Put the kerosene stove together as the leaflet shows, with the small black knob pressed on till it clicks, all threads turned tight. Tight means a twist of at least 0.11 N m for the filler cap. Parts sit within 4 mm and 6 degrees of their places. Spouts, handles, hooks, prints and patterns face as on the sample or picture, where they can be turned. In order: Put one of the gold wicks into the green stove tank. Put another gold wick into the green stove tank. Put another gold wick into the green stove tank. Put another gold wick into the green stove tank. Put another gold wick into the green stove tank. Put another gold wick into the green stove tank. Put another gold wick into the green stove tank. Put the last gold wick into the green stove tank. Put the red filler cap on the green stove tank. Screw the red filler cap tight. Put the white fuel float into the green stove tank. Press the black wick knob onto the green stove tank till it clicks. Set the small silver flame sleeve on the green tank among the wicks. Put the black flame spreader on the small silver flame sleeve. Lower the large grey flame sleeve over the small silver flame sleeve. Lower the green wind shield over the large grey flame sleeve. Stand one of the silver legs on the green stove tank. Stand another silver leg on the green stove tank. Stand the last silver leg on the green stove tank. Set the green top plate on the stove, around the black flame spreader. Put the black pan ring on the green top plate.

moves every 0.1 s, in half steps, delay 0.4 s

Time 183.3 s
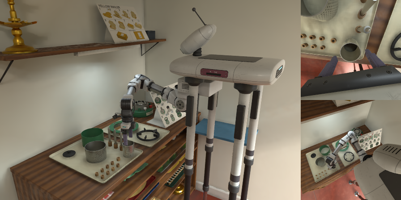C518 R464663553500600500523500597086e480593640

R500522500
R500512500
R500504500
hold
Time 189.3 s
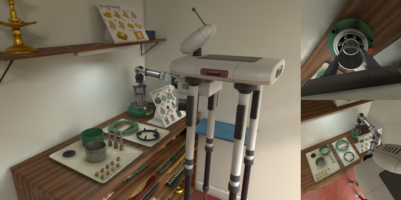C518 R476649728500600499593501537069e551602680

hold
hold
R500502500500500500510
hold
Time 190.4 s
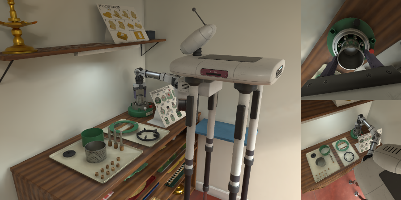C518 R476652728500600499593501537079e551603681

R488446481501494502500
R476452460501488502500
R460466434498484501500
R449480414498482501500
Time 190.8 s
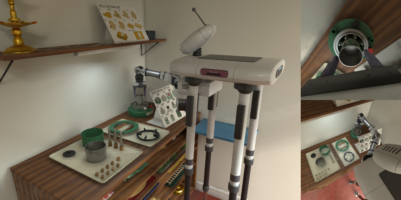C518 R476647728500600499593501537079e551602680

R445490407500480503500e484500500
R445498404500480503500
R445504404498480501500
R444508406500480500500
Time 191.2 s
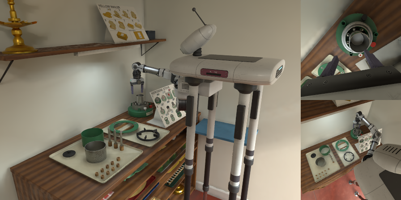C518 R469638717498600499589502546079e550597679

R444508406501482502500
R444510406500482503500
R444512406498480501500
R445514407500480500500
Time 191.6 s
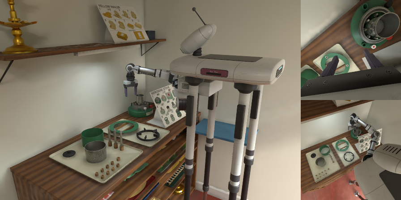C518 R457637697497600500581503559079e545596679

R445514407501482502500
R445514407500482503500
R445516404500482503500
R445518407501482502500e436512479
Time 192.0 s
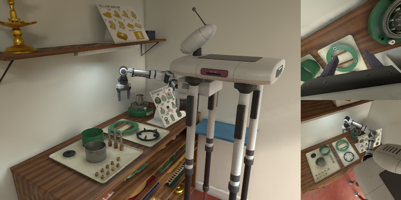C518 R444640676496600500571503570079e536596678

R445518407501482502500
R445516407498482501500
R445516407500482503500
R445518407501482502500
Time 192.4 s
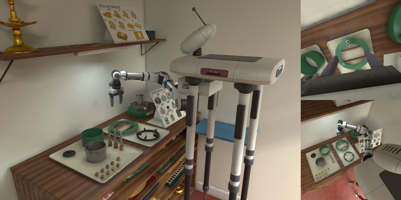C518 R432643656495600500561503579079e523597675

R445520407501482502500
R445520407501480502500
R445520407500480503500
R445518407500482503500
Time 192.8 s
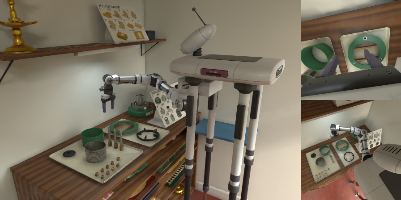C518 R420647636494600500550503587079e508599668

R445520407503482503500
R445520407503482503500
R445518407501482504500
R445518407501482507500
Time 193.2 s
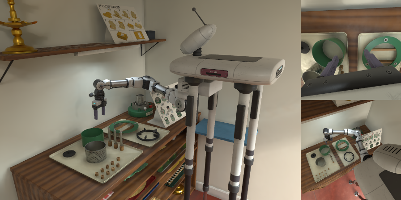C518 R407651616494600499537503593079e493600657

R445518407501480510500
R444518406502482511500
R445520407502484509500
R446526409504484507500
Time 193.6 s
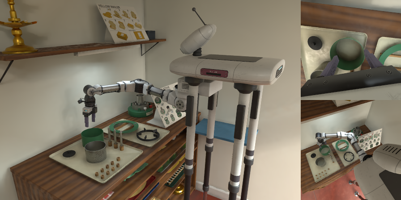C518 R395655596492600500523502597079e479602642

R446532409502486506500
R450542416501488507500
R455552428501488507500
R468556448502492506500
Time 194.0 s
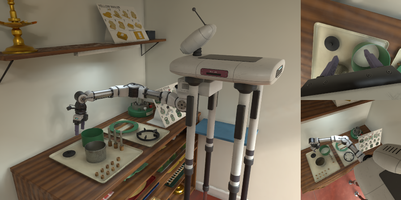C518 R383660576486599500510501599079e469605624

R482550473501496504500
R492534491
R497514500
hold
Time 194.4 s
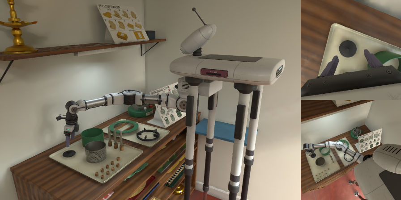C518 R373670558482598500501500600079e463611603

R500500500
hold
R500508500500500500460
R501524502500500500460
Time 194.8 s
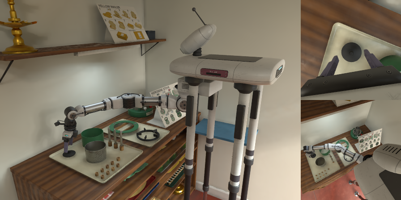C518 R371676556481598500500500600079e462615597

R501534502500500500460
R501534502
R501524502500500500460
R500512500500500500469
hold
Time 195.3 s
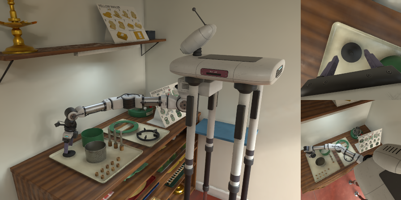C518 R371678556481598500500500600079e462616598

hold
hold
hold
hold
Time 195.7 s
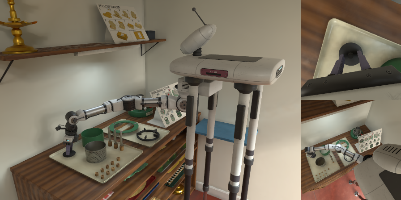C518 R371684556481598500500500600039e462619598

R500498500500500500470
hold
R500500500
hold
R501488502
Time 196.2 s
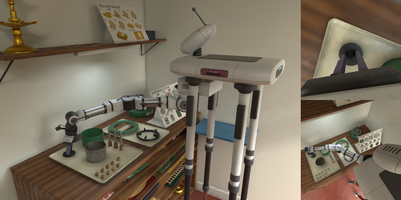C518 R371684556481598500500500600024e462619598

R503464503500502500500
R508436515498504501500
R518420532500506500500
R528418553500506500500
R537426566499506498500
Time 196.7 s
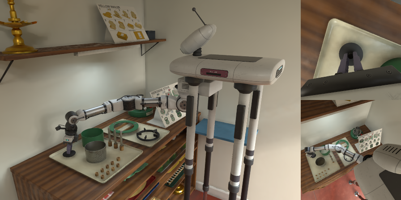C518 R371683556481598500500500600015e462619598

R542438578500504497500
R544450584502504499500e531478590
R548460588502504499500e538482592
R551468591502506499500
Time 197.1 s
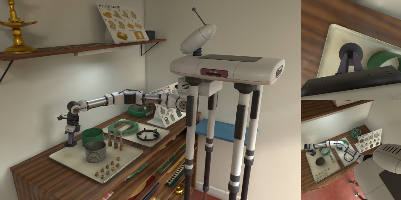C518 R375667563480598501504500600015e464610609

R552474593502506499500
R555480593499508498500
R555484593499508498500
R555486593502508499500
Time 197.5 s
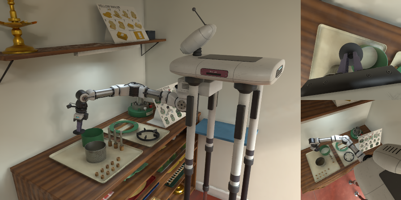C518 R385656580480598502507500600015e471604629

R555484593502506499500
R556482592499506498500
R556482592499506498500
R556480592500506500500
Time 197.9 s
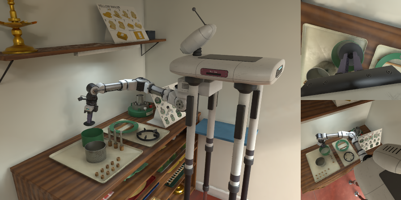C518 R397651600480598503512499599015e483600647

R555480590502506499500
R554480591502506499500
R554478591500504500500
R554478591500504500500e574504536
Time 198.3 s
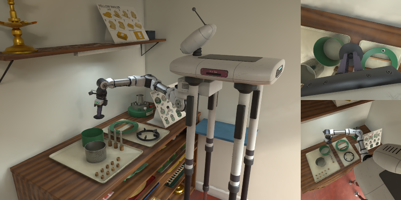C518 R409647620481598504517499599015e498598661

R555478590499504498500
R554480591499506498500
R554480591
R555480593500504500500
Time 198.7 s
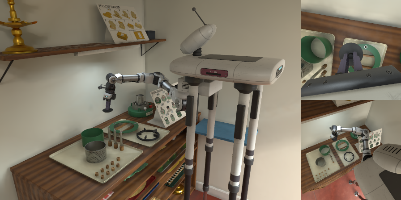C518 R421642640481598505521499598015e515596671

R555480593500506500500
R554480591
R555482590500504500500
R555482593500506500500
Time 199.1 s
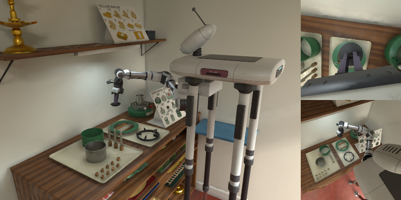C518 R434638659481598505524500597015e530597677

R555482593
R554484591502504499500
R554488591500506500500
R555490593500506500500
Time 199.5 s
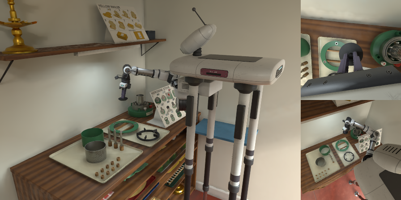C518 R446634679481598505527500596015e544596679

R558494593500506500500
R556498592500506500500e523510501
R554506589500506500500e520514501
R548520583502506499500e517516501
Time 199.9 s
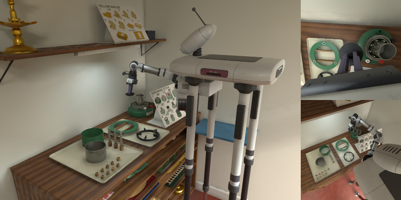C518 R458630699481598506531500595015e554597679

R536530562502506499500
R519536534
R508528515
R503514503
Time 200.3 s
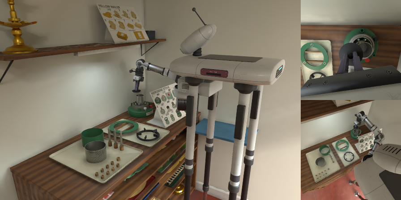C518 R471630719481598506535501594015e560599679

hold
hold
hold
R497510500503500503500
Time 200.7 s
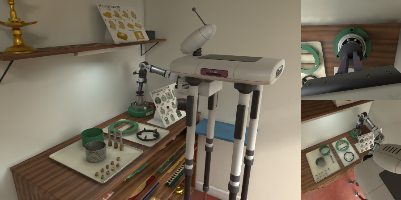C518 R476637728482598507537501593015e561602680

R497520500
R500522500
R500518500
R500516500501500502500
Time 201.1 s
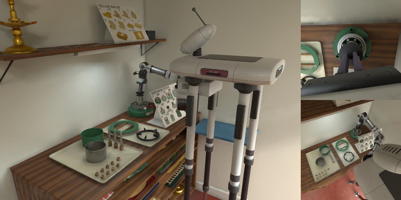C518 R476638728481598507537500593015e562602680

R500514500
hold
R500502500
hold
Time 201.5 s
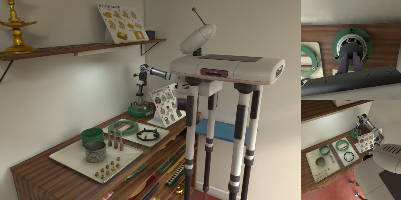C518 R476642728480598508537500593015e563605680

hold
R500502500500500500510
hold
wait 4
R500488500
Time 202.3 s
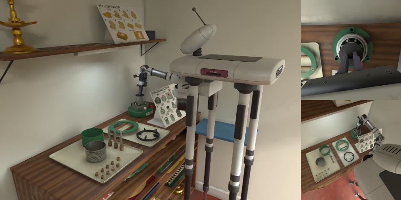C518 R476643728480598508538500593015e564606680

R499466498
R494452484500498497500
R488454462499494496500
R477466438499492496500
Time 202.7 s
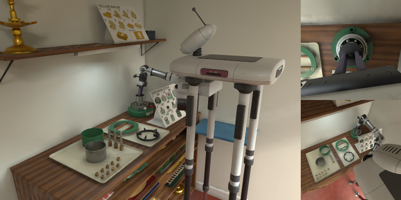C518 R476643728480598508538500593025e564606680

R467480414500490494500
R462492403500490494500
R463500400499490496500
R464506401499490496500
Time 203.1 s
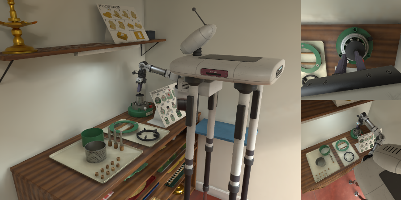C518 R474634722481598508535499594025e562601680

R464510401500490497500
R463512400500490497500
R461512401499490496500
R461512401499490496500
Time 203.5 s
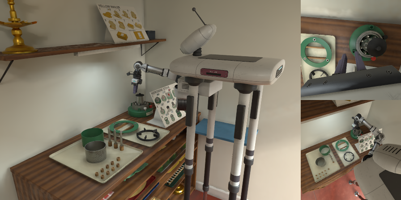C518 R466633702485599507528498596025e560598679

R463514400499490498500e453500498
R463514400499490498500e451504498
R462514403500490497500e442500495
R462514403500490497500
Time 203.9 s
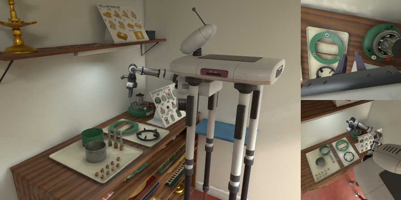C518 R457635680487599506520497598025e553596679

R462514403500490497500
R464514401500488497500
R463516400499488498500
R461516401497490497500
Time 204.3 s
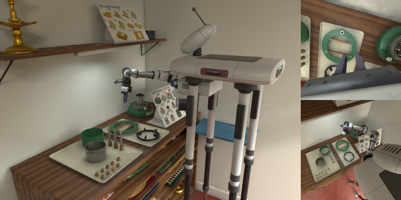C518 R448638659488599505513496599025e542596679

R462514403499490496500
R464514401500490497500
R463514400499490498500
R464514401499488498500
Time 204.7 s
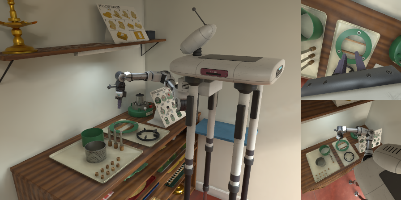C518 R440642637490599504505496600025e527595675

R464514401499488498500
R462514403500490497500
R461516401500490497500
R463516400499490498500e429514437
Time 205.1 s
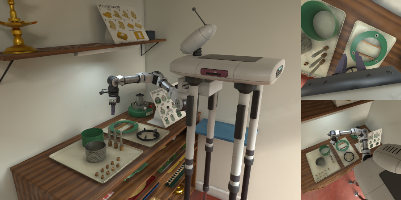C518 R432645616493600503497496600025e510594668

R464516401499490498500
R465518403499488498500
R465522403497488497500
R466532407499490496500
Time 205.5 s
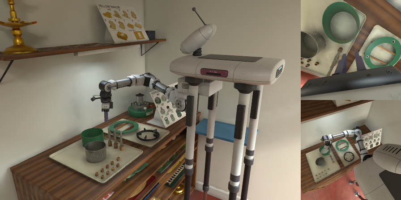C518 R423648594495600503489497599025e493594656

R470542417499490496500
R478546439497490497500
R488542468
R495530488499498498500
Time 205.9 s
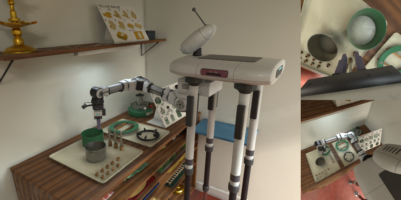C518 R415653573497600501480498598025e479597640

R500514497500498500500
R500504500
hold
hold
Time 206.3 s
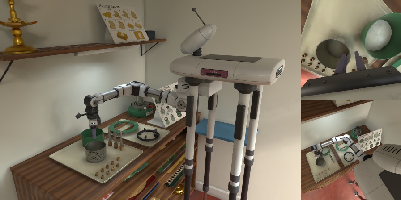C518 R411662562500600500475500597025e471603629

R503518500499500498490
R504538499
R503542500
R500534500
R500520500498500501500
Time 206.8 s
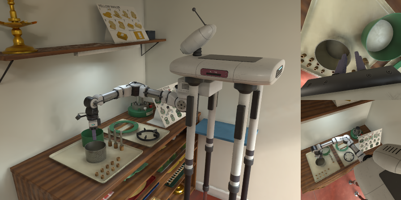C518 R411663562500600500474500597025e471604628

R500508500
hold
hold
hold
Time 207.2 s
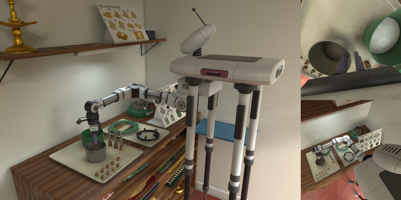C518 R411671562500600500474500597015e471608629

hold
R500500500500500500485
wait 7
R500486500
R500466500
